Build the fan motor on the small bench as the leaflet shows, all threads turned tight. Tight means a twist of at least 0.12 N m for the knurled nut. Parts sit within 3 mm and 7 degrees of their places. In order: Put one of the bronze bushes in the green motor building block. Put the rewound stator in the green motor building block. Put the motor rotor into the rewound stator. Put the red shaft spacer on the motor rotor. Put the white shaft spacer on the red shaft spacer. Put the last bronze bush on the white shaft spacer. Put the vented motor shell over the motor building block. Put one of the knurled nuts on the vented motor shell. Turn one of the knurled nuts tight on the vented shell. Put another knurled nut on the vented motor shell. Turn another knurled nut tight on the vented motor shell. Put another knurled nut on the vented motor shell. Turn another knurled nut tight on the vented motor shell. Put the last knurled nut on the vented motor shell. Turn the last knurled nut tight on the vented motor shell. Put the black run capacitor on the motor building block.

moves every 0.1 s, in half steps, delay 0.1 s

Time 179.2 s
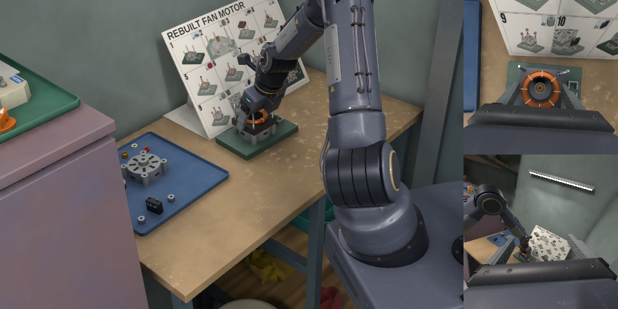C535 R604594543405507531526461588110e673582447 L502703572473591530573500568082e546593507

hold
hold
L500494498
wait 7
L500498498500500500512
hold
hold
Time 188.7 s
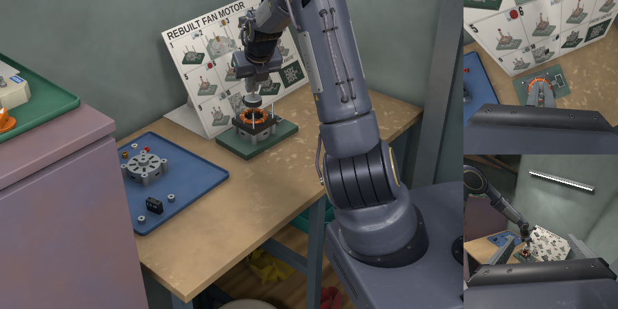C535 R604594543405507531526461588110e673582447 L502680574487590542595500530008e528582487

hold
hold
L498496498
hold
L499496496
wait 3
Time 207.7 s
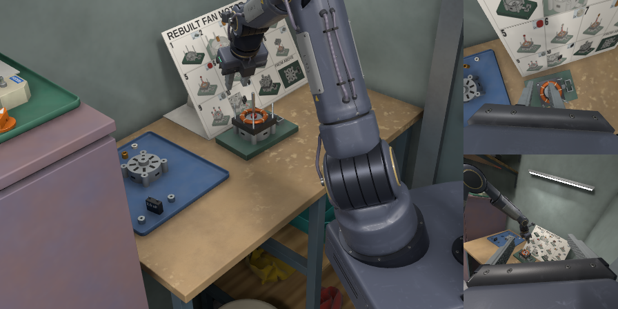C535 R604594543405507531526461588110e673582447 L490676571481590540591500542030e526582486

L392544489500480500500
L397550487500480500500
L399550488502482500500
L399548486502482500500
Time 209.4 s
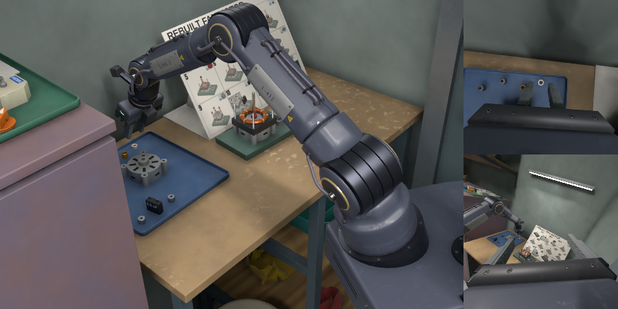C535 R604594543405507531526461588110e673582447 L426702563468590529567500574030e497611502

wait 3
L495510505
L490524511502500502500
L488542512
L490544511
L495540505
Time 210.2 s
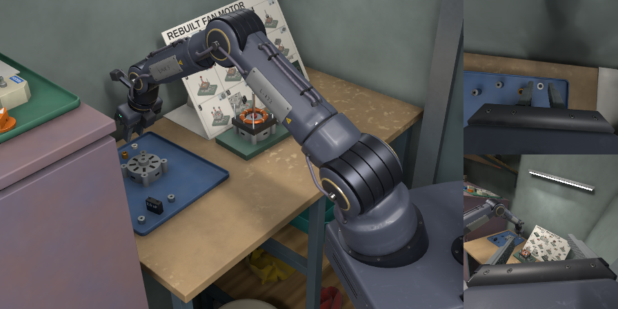C535 R604594543405507531526461588110e673582447 L424707565467590530567500574030e495615504

L500526502
L502512498
hold
hold
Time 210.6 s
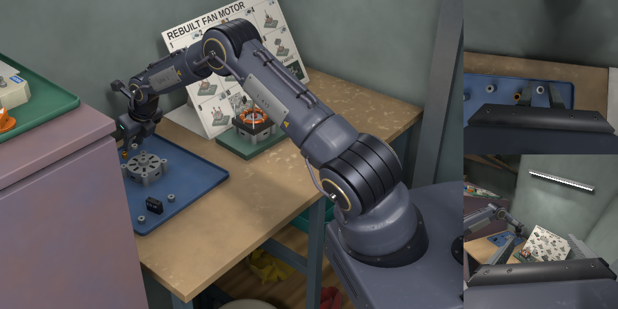C535 R604594543405507531526461588110e673582447 L424714566467590530567500574030e494619505

L500498498500500500479
hold
hold
hold
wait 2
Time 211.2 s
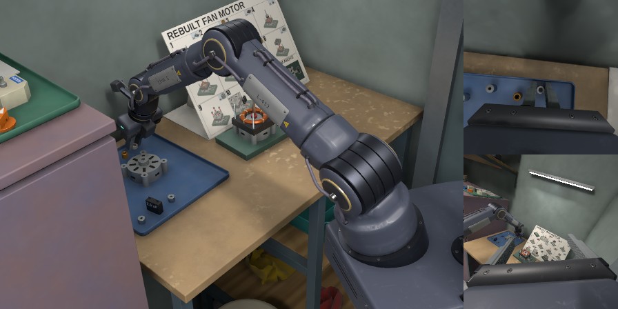C535 R604594543405507531526461588110e673582447 L423714566467590530567500574015e493620505

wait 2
L506480499500502500500
L514462500500504500500
L540446502500510500500
L570444505500514500500
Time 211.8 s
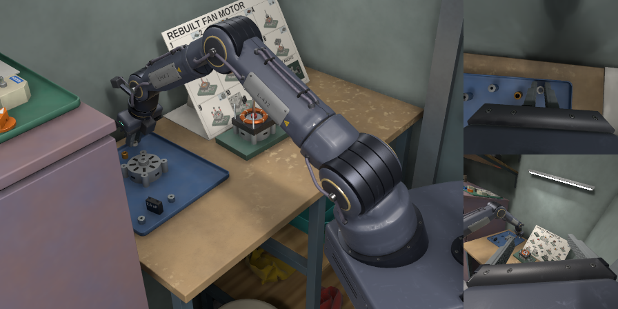C535 R604594543405507531526461588110e673582447 L424710566468590530568500573015e494617504

L592446509500518500500
L600452508500518500500
L604454507498520500500
L604452507500520500500
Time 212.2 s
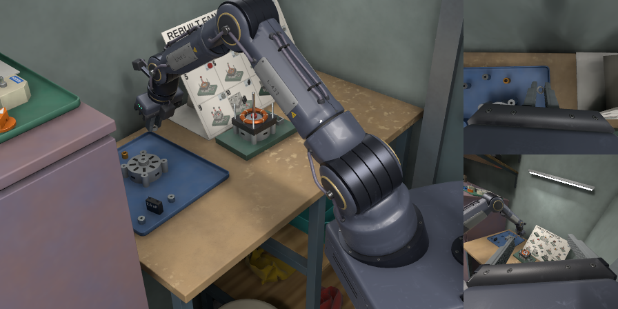C535 R604594543405507531526461588110e673582447 L441700568471590534576500565015e503604500

L602452508500518500500
L600452508500518498500
L598450508498518498500
L600448506498520500500
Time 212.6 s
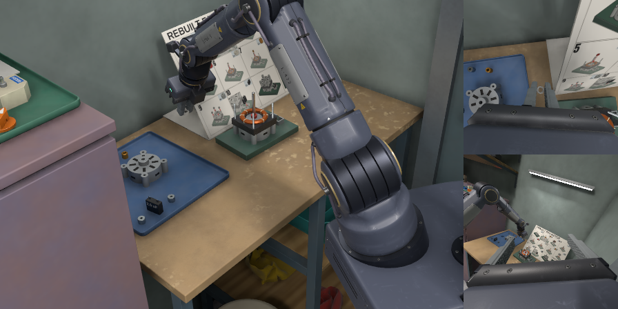C535 R604594543405507531526461588110e673582447 L462690569476590537584500554015e513592495

L600448506500518500500
L598450506500518500500e545466471
L600452508500518500500
L600456508500518500500
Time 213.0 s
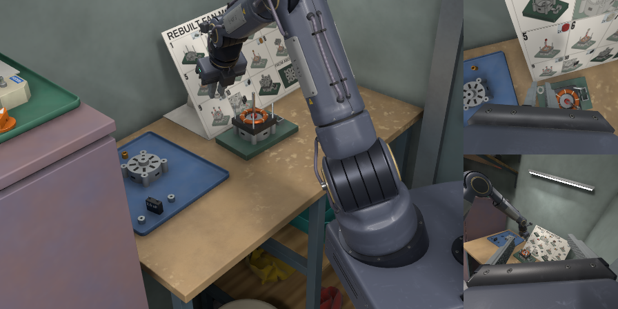C535 R604594543405507531526461588110e673582447 L482680571481590540591500542015e522584488

L588470506500516500500
L572484504500514498500
L544506501
L518520499500504500500
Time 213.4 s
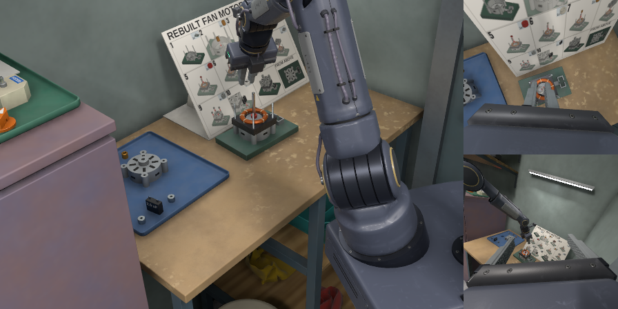C535 R604594543405507531526461588110e673582447 L501674573486590542595500532015e528580484

L504520499
hold
hold
hold
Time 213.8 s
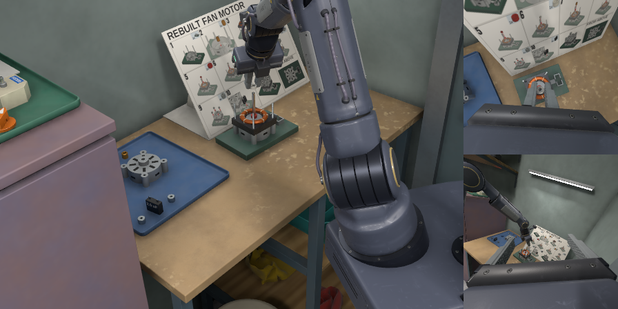C535 R604594543405507531526461588110e673582447 L503677573487590542595500530015e528581485

hold
hold
hold
L498498498
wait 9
L503500496
L503504496
L501508496
L500510498
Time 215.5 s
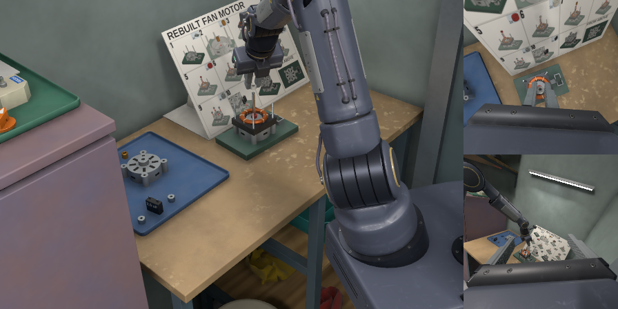C535 R604594543405507531526461588110e673582447 L503677573487590542595500530015e528581485

L500510498
L500510498
L500510498
L500512498
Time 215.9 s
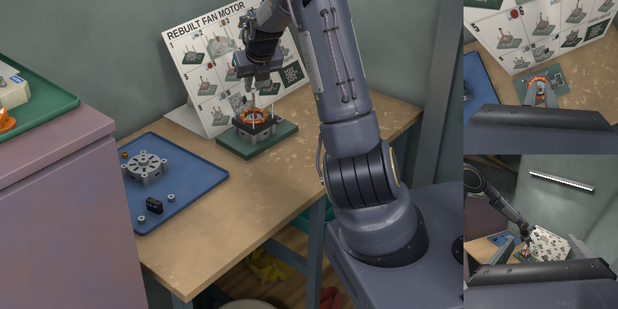C535 R604594543405507531526461588110e673582447 L503679573486590542595500530015e528582486

L501510496
L501510496
L500510498
L500510498
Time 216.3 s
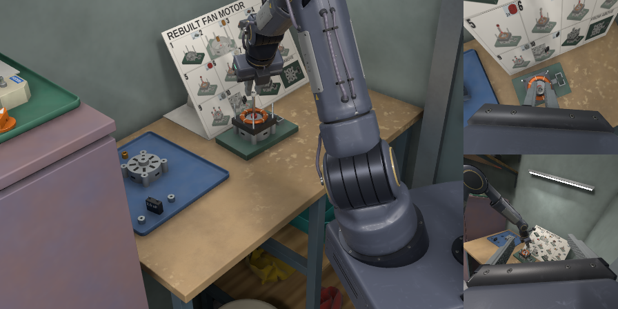C535 R604594543405507531526461588110e673582447 L503682573487590542595500530015e528582488

L500510498
L500510498
L500510498
L500510498
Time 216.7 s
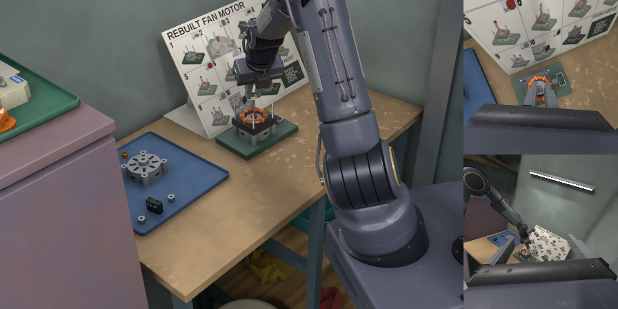C535 R604594543405507531526461588110e673582447 L503684573487590542595500530015e528583489

L500510498
L500510498
L501510496
L501510496
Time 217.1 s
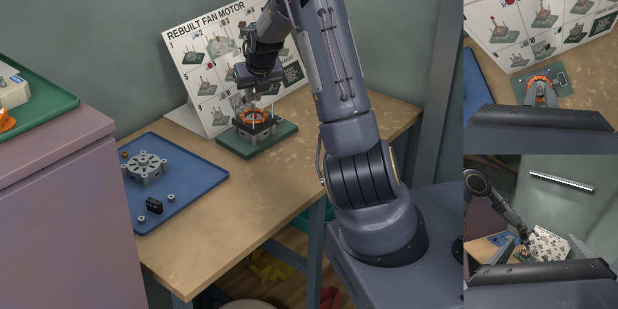C535 R604594543405507531526461588110e673582447 L503687573487590542595500530015e528584491

L500510498
L500510498
L500510498
L501510496
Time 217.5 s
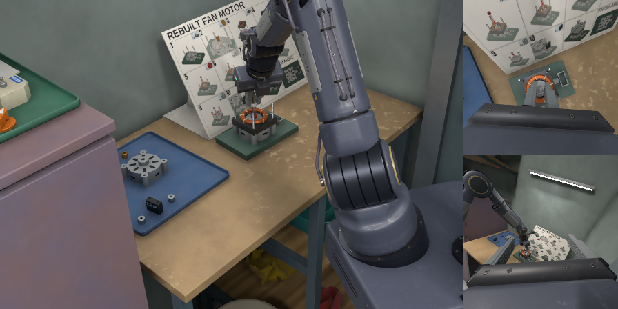C535 R604594543405507531526461588110e673582447 L503689573487590542595500530015e527585492

L500510498
L500510498
L500510498
L501510496
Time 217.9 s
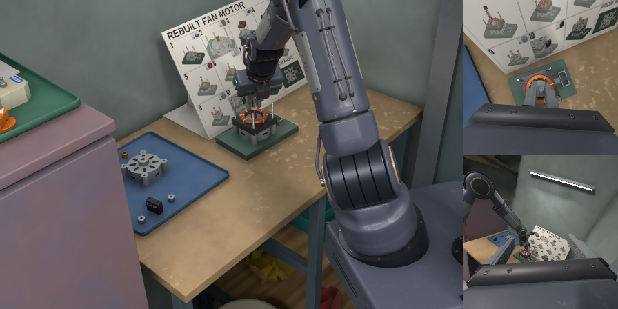C535 R604594543405507531526461588110e673582447 L503692573487590542595500530015e527585493

L500510498
L500512498
L500510498
L501510496
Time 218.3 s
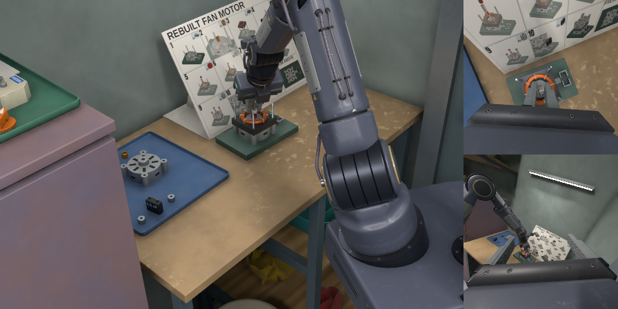C535 R604594543405507531526461588110e673582447 L503694573487590542595500530015e527586495

L500510498
L500508498
hold
hold
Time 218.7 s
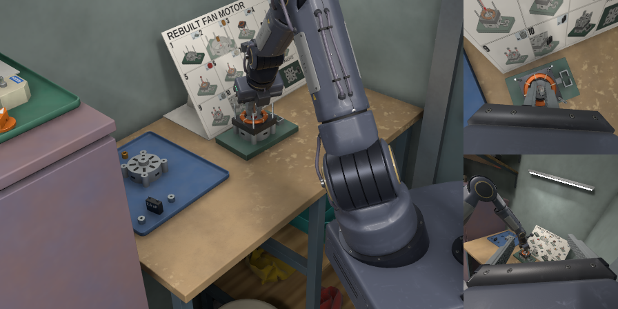C535 R604594543405507531526461588110e673582447 L503696573486590542595500530015e527587496

hold
L501502496498500500510
L501502496498500500507
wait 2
L500496498
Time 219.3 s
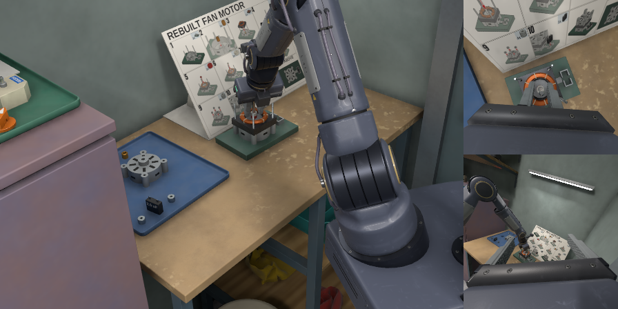C535 R604594543405507531526461588110e673582447 L503697572487590541595500530025e527587496

L500480498
L500460498502500500508
L496434497502496500500
L488416496500492500500
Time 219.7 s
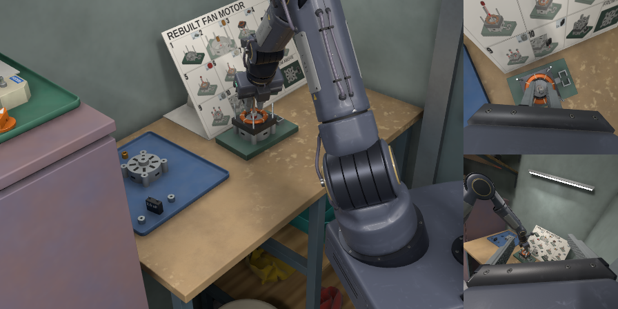C535 R604594543405507531526461588110e673582447 L503691572486590542595500530022e527586494

L473422494500488500500
L451440490500486500500
L426474484500484500500
L408502479500484500500
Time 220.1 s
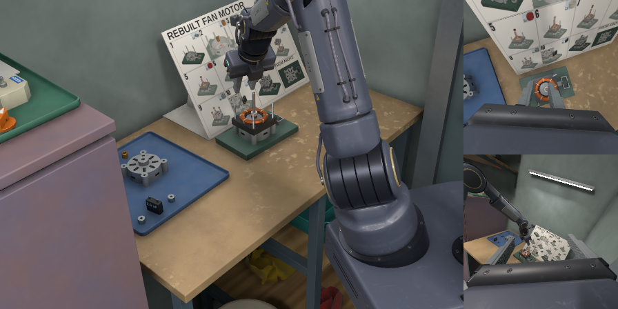C535 R604594543405507531526461588110e673582447 L496677571483590541592500538030e528581486

L401524476498484500500
L399530475500484500500
L401534472500484500500
L400536470500482500500
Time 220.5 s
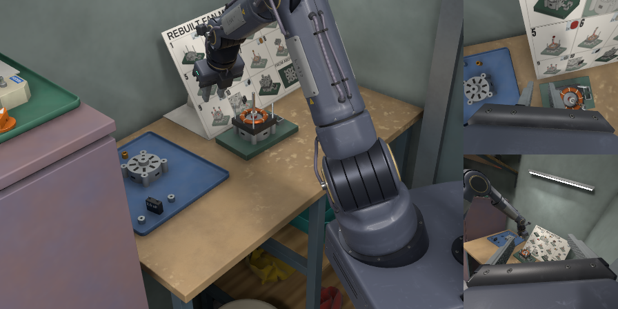C535 R604594543405507531526461588110e673582447 L475682567479590538587500549030e521584488

L403534472500482500500
L401536472500482500500
L402536470502484500500
L406536470502484502500
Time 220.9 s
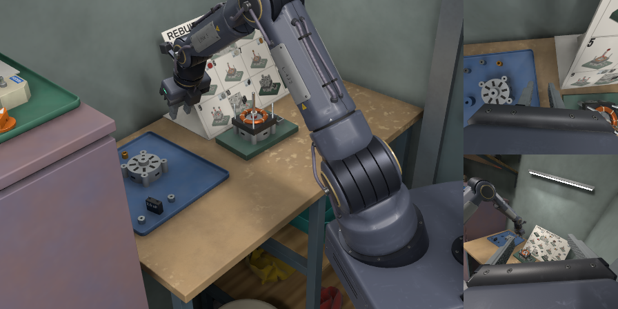C535 R604594543405507531526461588110e673582447 L455690561475590535581500559030e511591491

L404536470500482502500
L405536472500482500500
L407536471500484500500
L415532472500486500500
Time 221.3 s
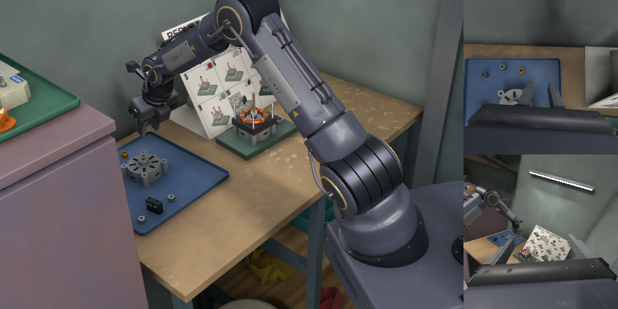C535 R604594543405507531526461588110e673582447 L435698556471590531573500569030e501599494

L434524479500488500500
L456516487500492500500
L479506493500496502500
hold
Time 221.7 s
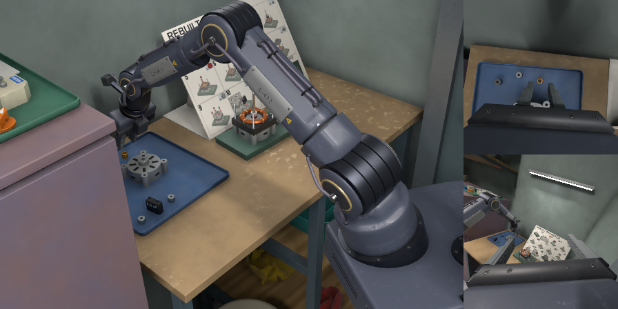C535 R604594543405507531526461588110e673582447 L422703552469590529568500574030e494607495

hold
hold
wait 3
L504498499
hold
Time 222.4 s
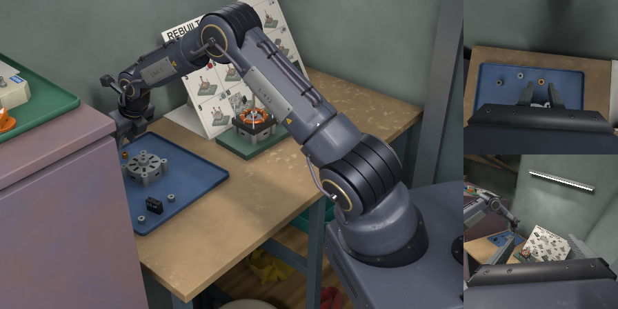C535 R604594543405507531526461588110e673582447 L422703552468590529567501574030e494608495

hold
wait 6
L493506507502500500500
L486516514
L486530514502500500500
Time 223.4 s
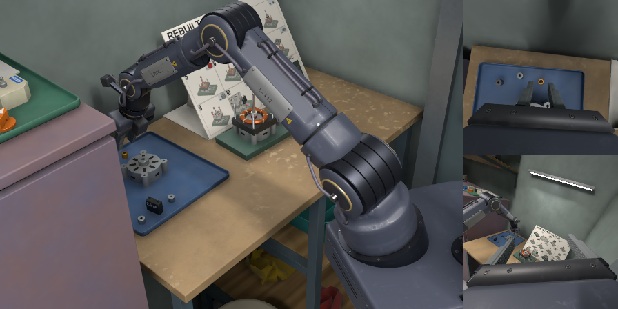C535 R604594543405507531526461588110e673582447 L422703552468590529567500574030e493608496

L490536511
L497534506
L500524500
L500510498
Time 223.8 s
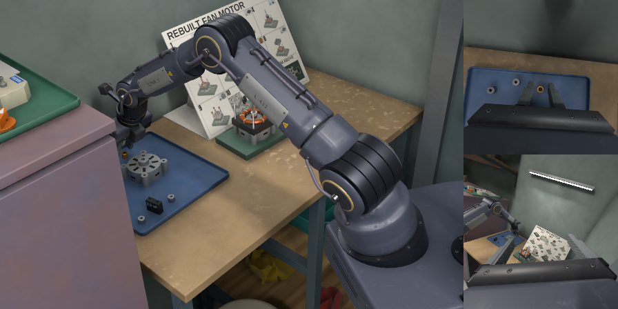C535 R604594543405507531526461588110e673582447 L419711555468590530567500574030e490615498

L502502498
hold
L502498498500500500479
hold
